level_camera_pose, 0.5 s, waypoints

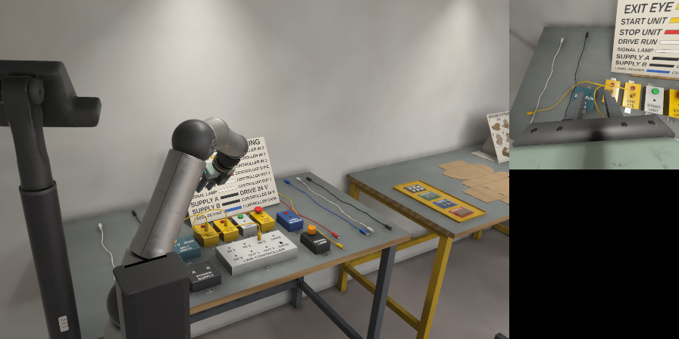R -151 638 1321, -49 81 34, 69 12 71, 36. Base. Camera 882, 1 39 92, 100 -3 0
R462659580451581534569512571036 B500500500

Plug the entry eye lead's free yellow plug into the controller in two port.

R441661556446584504580550534036
